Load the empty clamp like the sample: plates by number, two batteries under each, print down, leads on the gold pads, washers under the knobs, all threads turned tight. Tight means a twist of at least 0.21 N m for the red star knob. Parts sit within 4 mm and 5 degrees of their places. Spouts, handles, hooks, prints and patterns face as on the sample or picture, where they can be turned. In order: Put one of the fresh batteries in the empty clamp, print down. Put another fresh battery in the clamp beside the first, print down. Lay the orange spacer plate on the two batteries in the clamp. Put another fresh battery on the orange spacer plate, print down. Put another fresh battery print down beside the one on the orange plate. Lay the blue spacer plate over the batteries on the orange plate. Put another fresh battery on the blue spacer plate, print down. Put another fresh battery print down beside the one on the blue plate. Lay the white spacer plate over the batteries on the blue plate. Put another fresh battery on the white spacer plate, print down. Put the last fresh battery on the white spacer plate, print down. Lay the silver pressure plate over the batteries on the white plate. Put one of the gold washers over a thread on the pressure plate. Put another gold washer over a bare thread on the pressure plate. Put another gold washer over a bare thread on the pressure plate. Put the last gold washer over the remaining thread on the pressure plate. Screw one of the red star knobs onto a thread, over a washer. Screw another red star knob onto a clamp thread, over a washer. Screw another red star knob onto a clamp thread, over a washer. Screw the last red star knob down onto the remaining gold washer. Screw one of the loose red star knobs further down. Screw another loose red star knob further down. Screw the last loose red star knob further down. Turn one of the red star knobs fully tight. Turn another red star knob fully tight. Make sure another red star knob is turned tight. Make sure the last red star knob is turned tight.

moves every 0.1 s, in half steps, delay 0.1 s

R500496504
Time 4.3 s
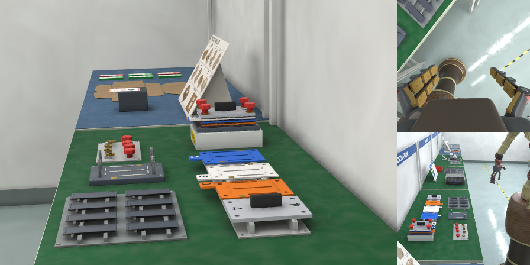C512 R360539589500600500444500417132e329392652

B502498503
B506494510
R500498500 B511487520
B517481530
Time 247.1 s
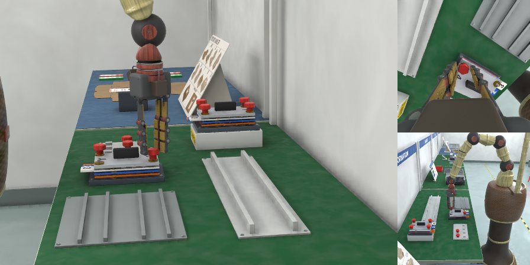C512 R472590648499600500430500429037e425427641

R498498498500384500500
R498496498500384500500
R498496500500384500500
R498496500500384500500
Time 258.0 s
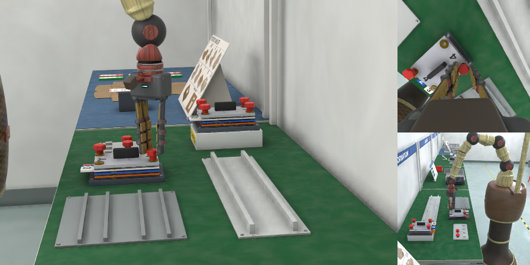C512 R473590649499600499582500443029e426427642

R496496498500616500500
R496496498500616500500
R496496498500616500500
R496496500500618500500
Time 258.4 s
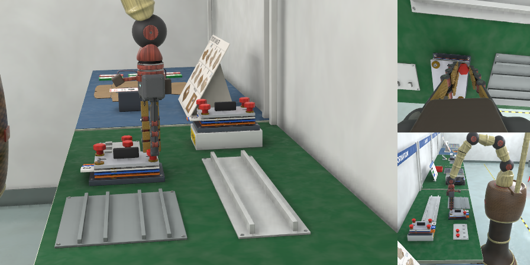C512 R473590648499600500514500401029e426427641

R496496500500618500500
R496496500500616500500
R496496500500616500500
R496496500500616500500
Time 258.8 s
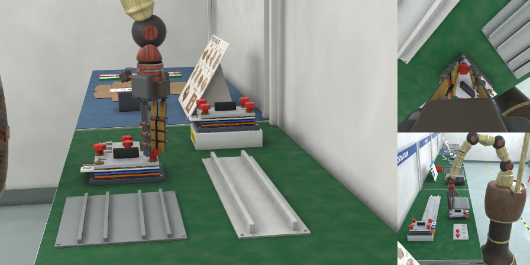C512 R473590648499600500437500423029e426427641

R496496500500616500500
R496494500500616500500
R498494500502618500500
R498494500502618500500
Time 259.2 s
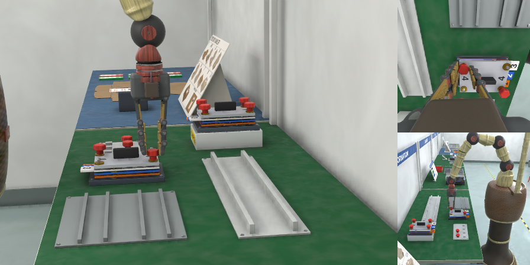C512 R473590648500600500400500494029e426427641

R498494500500616500500
R498494500500616500500
R498494500500616500500
R498494500502610500500
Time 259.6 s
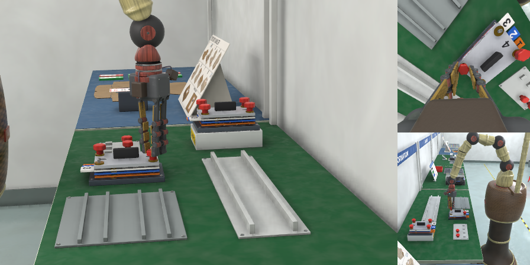C512 R472590648500600500428500569029e426427641

R500494500502572500500
hold
hold
R500494498500500500500
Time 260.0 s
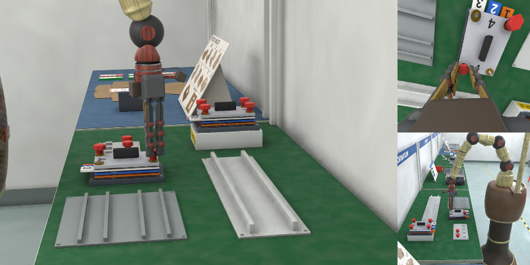C512 R472590648501600500462500593029e426427641

hold
hold
R498494498500500500510
R498494498500500500509
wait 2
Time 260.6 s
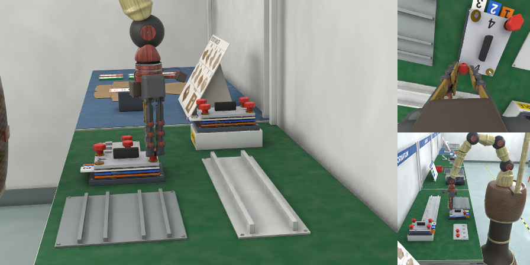C512 R473590648501600500463500593031e426427641

R496498498
hold
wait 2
R498492498
R498488498
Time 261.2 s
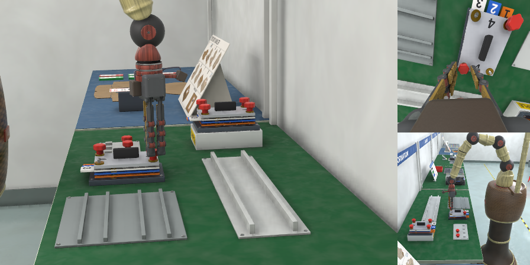C512 R473590648500600500462500593038e426427641

R498480500502498498500
R496476500502492500503
R496480506500472500500
R493490514500452500500
